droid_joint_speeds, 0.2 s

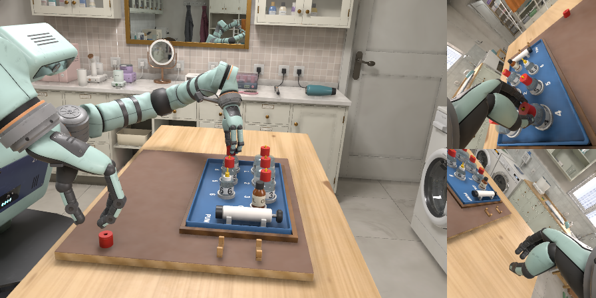R joints 144 103 -90 106 133 -94 49, 524 -331 187, 0 0 -100, 97 25 0, 17, tips 12 25 104, 18 54 105, 3 54 105. L joints 95 75 -45 87 136 -94 8, 612 239 93, 0 0 -100, -54 84 0, 19, tips 13 -22 104, 18 -55 105, 3 -53 106. Torso joints 94. Base. Camera 751 -708 425, -16 93 -33, 98 18 4

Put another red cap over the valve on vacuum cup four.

[0.00, 0.00, 0.00, 0.00, 0.00, 0.00, 0.00, 0.79, 0.000, 0.000, 0.000, 0.000, 0.000, 0.000, 0.000, 0.000, 0.000, 0.00, 0.00, 0.00, 0.00, 0.00, 0.00, 0.00, 0.73, 0.000, 0.026, 0.005, 0.001, -0.023, 0.003, -0.001, -0.020, 0.003, 0.000, 0.000, 0.000, 0.00]
